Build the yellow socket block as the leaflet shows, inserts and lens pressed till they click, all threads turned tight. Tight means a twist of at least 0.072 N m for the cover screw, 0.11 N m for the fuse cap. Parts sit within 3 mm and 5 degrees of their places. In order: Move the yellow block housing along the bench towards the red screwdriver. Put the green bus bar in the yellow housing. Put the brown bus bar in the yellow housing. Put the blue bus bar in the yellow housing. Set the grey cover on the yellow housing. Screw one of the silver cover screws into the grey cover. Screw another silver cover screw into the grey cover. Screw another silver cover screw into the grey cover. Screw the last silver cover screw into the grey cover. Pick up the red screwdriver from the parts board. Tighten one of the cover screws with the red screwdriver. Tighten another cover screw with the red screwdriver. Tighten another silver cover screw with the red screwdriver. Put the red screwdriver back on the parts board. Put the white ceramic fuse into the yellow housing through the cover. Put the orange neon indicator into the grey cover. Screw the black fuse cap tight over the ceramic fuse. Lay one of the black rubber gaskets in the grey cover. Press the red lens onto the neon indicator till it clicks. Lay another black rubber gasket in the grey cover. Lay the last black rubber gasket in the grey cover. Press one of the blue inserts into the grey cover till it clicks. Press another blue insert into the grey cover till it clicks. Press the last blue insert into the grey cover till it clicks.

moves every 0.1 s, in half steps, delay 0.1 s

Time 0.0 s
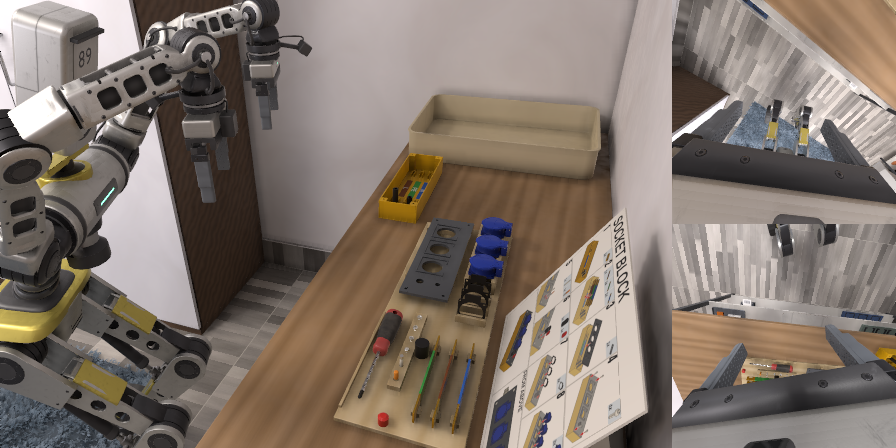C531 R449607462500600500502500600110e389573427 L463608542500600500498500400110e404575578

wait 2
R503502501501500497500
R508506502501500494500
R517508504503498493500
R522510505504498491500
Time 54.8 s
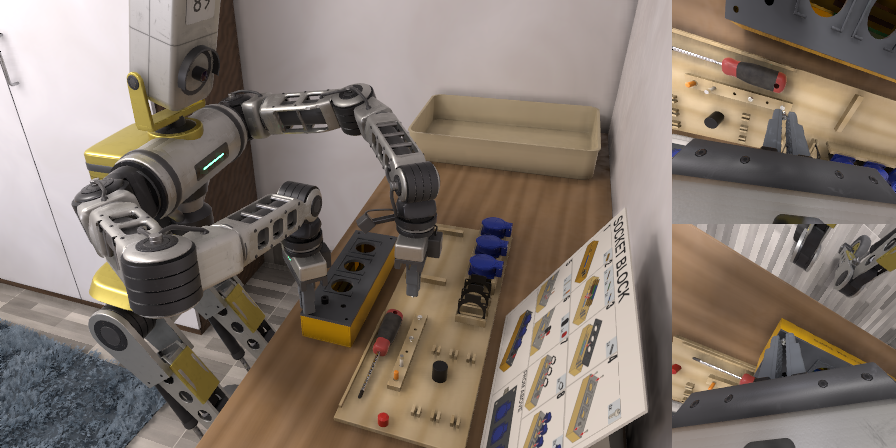C531 R484664448500600500465500594008e447599387 L531658455501600500528500596008e511596524

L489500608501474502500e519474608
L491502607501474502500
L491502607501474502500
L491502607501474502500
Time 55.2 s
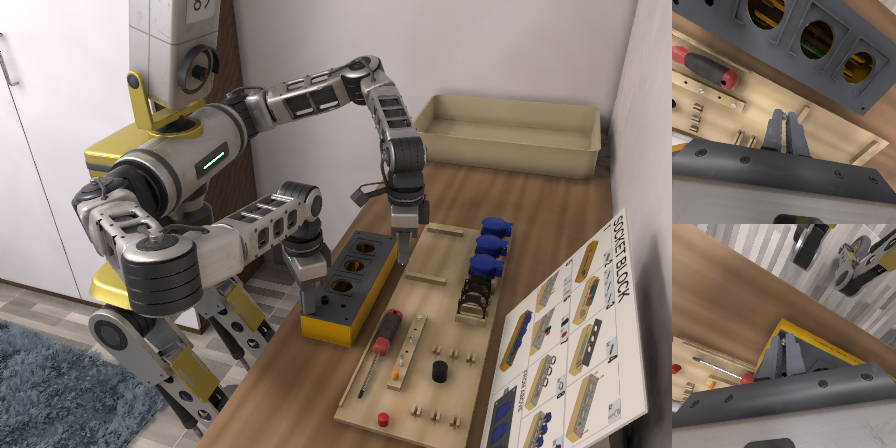C531 R484664448500600500465500594008e447599387 L529657478500600500509500600008e515589548

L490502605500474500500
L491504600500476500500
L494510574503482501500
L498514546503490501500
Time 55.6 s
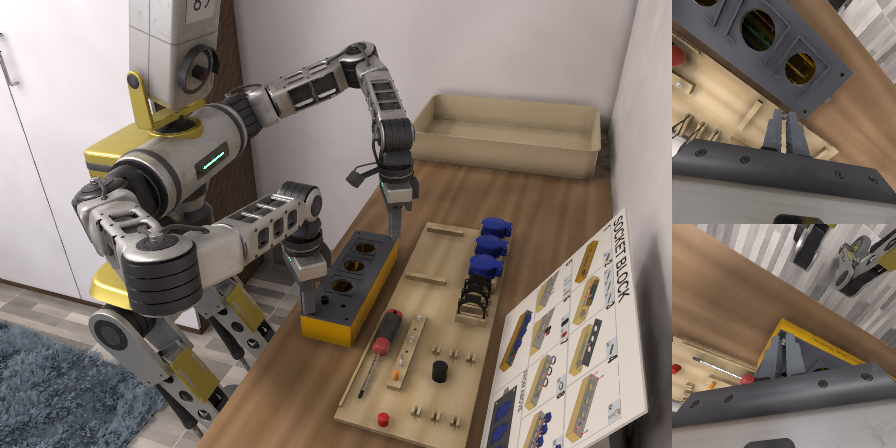C531 R484664448500600500465500594008e447599387 L527658500501600499490501599008e513588570

L499512522
L500504507501498502500
hold
L501500497500500500500
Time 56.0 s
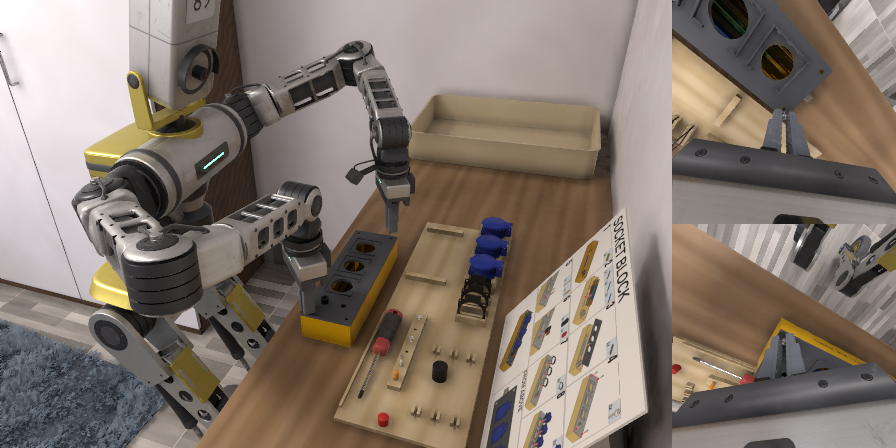C531 R484664448500600500465500594008e447599387 L526660507500600500485500599008e511589576

hold
hold
hold
L502512499
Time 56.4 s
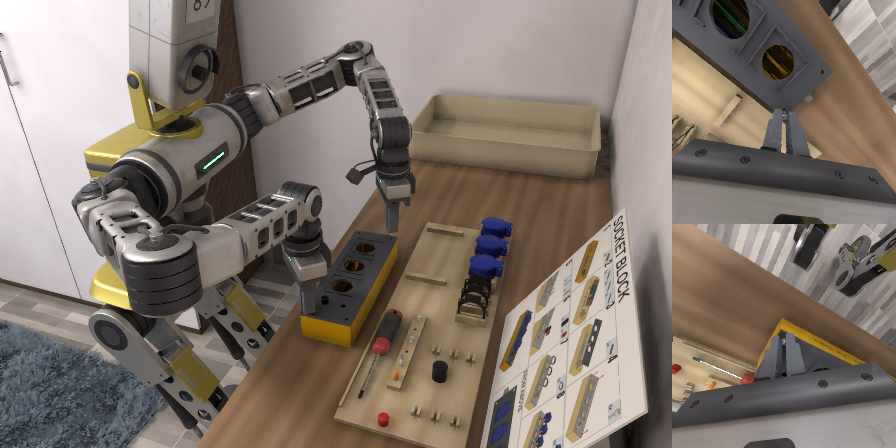C531 R484664448500600500465500594008e447599387 L526659507500600500485500599008e512589575

L501520497
L501520497
L500516500
L501514502
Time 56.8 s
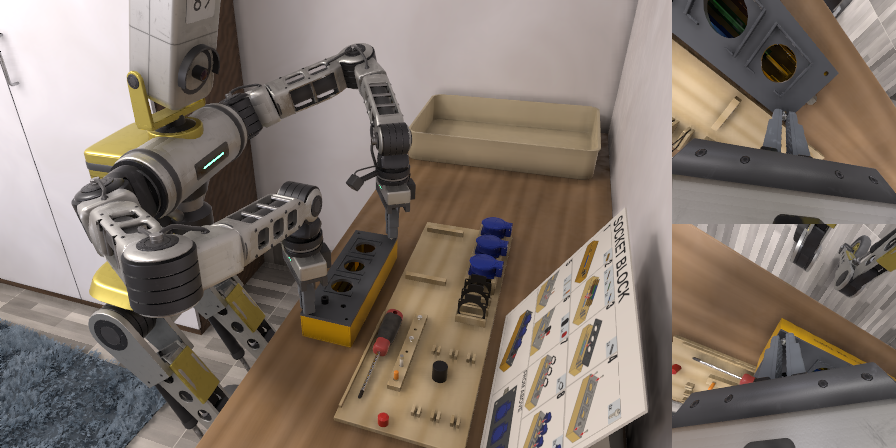C531 R484664448500600500465500594008e447599387 L526663506500600500485500599008e512590575

L500514500
hold
hold
R500504500500544500500 L502506499498536501500e500502500
